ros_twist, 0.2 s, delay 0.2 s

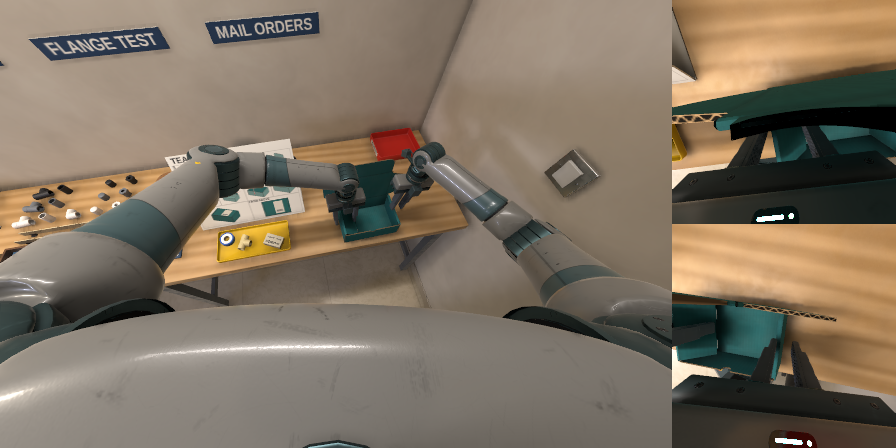R 587 -229 83, -2 12 -99, 22 -97 -12, 27. L 540 -28 47, 0 -3 -100, 24 -97 3, 60. Base. Head 1 63. Camera 119 0 832, 45 1 -89, 2 -100 0

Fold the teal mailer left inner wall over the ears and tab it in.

right_twist: {linear: {x: 0.000, y: 0.000, z: 0.000}, angular: {x: 0.00, y: 0.00, z: 0.00}}
right_gripper: {position: 0.027}
left_twist: {linear: {x: -0.012, y: 0.047, z: 0.020}, angular: {x: 0.12, y: 0.04, z: -0.01}}
left_gripper: {position: 0.031}
cmd_vel: {linear: {x: 0.000, y: 0.000}, angular: {z: 0.00}}
head: {pan: 0.00, tilt: 0.00}
